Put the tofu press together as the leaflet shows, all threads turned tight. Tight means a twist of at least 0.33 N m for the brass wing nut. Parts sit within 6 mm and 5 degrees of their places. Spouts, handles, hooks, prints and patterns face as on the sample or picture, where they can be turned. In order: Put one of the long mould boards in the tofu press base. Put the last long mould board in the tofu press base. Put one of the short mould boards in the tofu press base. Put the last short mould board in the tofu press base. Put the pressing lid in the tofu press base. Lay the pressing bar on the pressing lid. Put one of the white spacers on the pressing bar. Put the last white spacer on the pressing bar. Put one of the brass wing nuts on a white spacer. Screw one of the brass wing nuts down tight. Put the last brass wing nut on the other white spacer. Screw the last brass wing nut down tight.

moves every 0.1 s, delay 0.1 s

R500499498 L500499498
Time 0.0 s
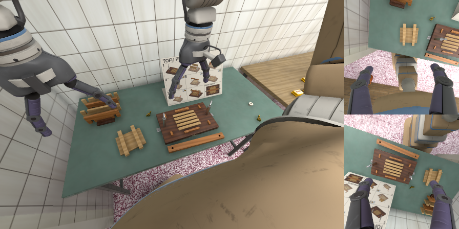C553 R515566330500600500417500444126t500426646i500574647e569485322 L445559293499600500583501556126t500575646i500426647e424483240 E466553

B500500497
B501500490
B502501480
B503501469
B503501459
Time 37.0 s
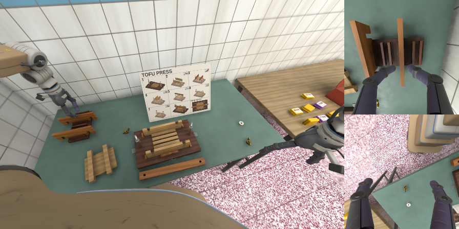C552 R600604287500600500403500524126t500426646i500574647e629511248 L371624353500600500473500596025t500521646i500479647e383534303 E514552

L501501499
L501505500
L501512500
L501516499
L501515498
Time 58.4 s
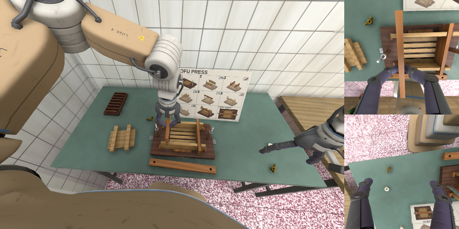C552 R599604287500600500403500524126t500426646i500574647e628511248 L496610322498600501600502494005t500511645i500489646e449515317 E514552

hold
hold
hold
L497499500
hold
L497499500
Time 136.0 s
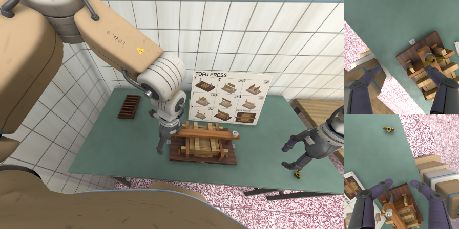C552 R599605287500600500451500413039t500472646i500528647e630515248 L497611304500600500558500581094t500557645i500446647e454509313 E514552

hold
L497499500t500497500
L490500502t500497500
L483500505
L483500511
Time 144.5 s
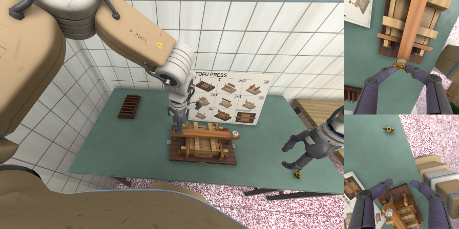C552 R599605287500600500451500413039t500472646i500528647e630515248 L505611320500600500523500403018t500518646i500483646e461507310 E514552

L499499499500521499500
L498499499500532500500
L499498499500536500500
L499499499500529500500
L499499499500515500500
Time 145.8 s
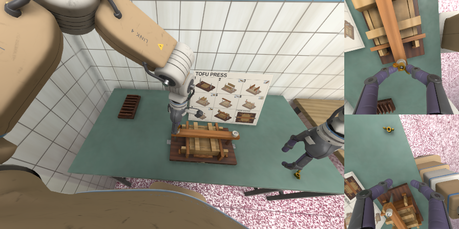C552 R599605287500600500451500413039t500472646i500528647e630515248 L505611321500600500472500404018t500518646i500483646e463504307 E514552

hold
L499496499500492500500
L499492499500485500500
L499487499500481499500
L498485499500478500500t500501500i500499500
L498489499500465500500
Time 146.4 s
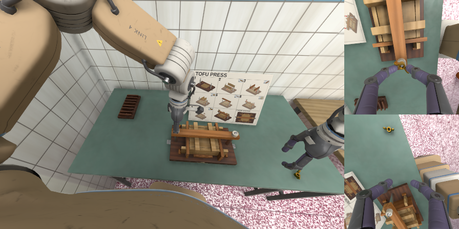C552 R599605287500600500451500413039t500472646i500528647e630515248 L505608321500600500489500401018t500518646i500483646e461503308 E514552

L498495499500451500500
L498499499500443500500
L499499499500441500500
L499499499500441500500
L499499499500440500500
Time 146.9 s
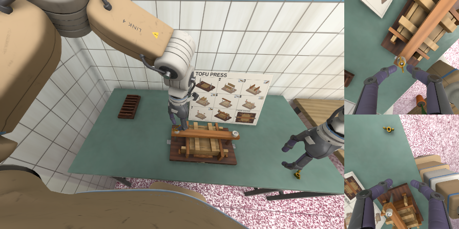C552 R599605287500600500451500413039t500472646i500528647e630515248 L505606321500600500565500424020t500519646i500482646e458506311 E514552

L498499499500441500500
L498499499500441500500e498510505
L499499499500442500500
L499499499500442500500
L498499499500441501500
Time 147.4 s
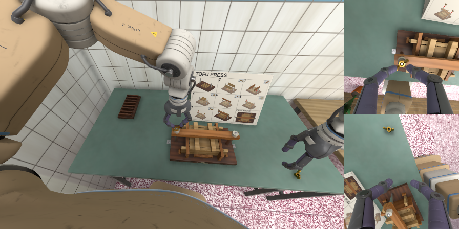C552 R599605287500600500451500413039t500472646i500528647e630515248 L505606321500600500598499519020t500519646i500482646e456512314 E514552

L498499499500442500500
L499499499500441500500e500508503
L499499499500441500500e502502500
L499499499500442500500
L499500499500445500500e503501499
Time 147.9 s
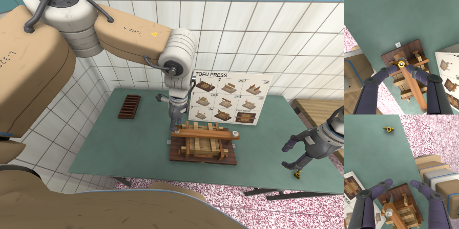C552 R599605287500600500451500413039t500472646i500528647e630515248 L505606321500600501533499594020t500519646i500482646e455516316 E514552

L499504499500456500500
L498509499500472500500
L498511499500486500500
L498510499500497500500
L499505499500513500500
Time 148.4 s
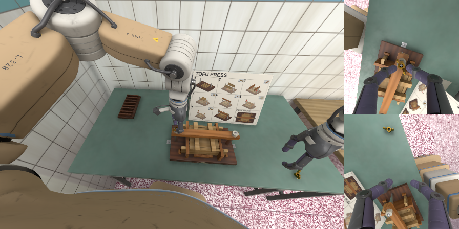C552 R599605287500600500451500413039t500472646i500528647e630515248 L505609321500600501469499595020t500519646i500482646e455519317 E514552

L499501498500528499500
L499498499500540499500
L499498499500547500500
L498499499500550500500
L499499499500551500500
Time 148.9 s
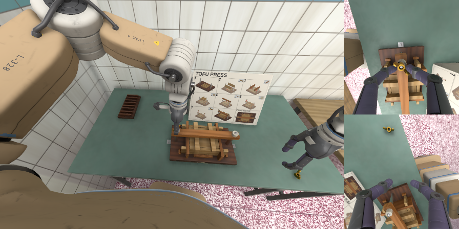C552 R599605287500600500451500413039t500472646i500528647e630515248 L505611321500600500519500598020t500519646i500482646e456518316 E514552

L499498499500550499500
L498499499500551500500
L498499499500550500500
L499499499500549500500
L499498499500538499500i500500501
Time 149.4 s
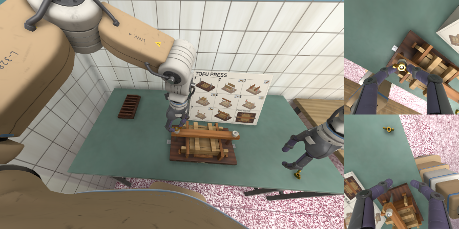C552 R599605287500600500451500413039t500472646i500528647e630515248 L505611321500600500588500547021t500519646i500482646e458513314 E514552

L498499499500527499500
L498499499500515499500
Lt500499500i500501500
hold
L499499499t500498501
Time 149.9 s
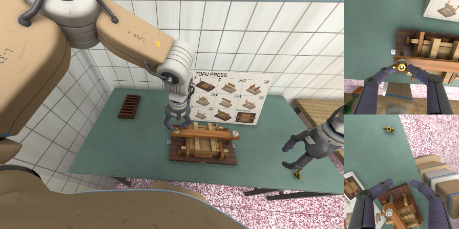C552 R599605287500600500451500413039t500472646i500528647e630515248 L505611321500600500600500507022t500520646i500481647e458511313 E514552

L499499499501503500500t500498500
L499499499501514500500t500497500e505495496
L499499499500527500500i500502499
L498499499500535500500
L498499499500527500500t500498499
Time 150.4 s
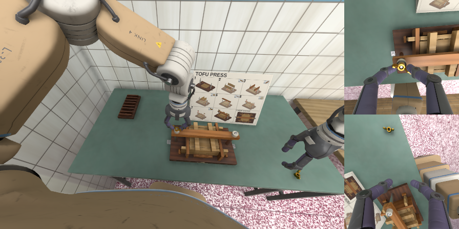C552 R599605287500600500451500413039t500472646i500528647e630515248 L505611321500600500599500483022t500519647i500481647e459509312 E514552

Li500503499
hold
L498499499500500500500
L499499499500504500500t500497499i500503499
L499499499500511500500
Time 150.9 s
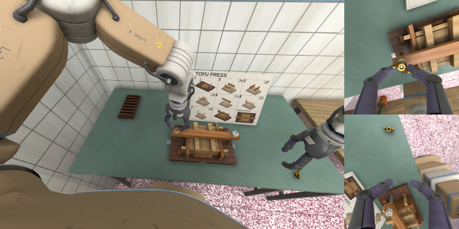C552 R599605287500600500451500413039t500472646i500528647e630515248 L505611321500600500595500468022t500520647i500481647e459508311 E514552

L498499499500522500500t500496498i500504499
L498499499500532500500e502499499
L498499499501538500500
L499499499500540500500e502500499
L499499499500536500500e500503501
